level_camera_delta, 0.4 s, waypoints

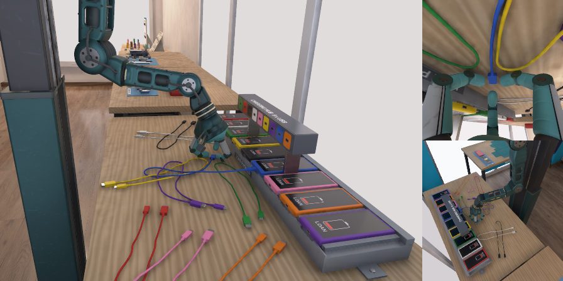R 26 403 920, 12 91 39, -69 -20 70, 28, tips 0 -22 137, 19 11 136, -19 11 137. Base. Camera 412, 2 36 93, 100 -4 0

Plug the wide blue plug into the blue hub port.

R498501499504493500501t500500500i501500500m500500500 B500500500
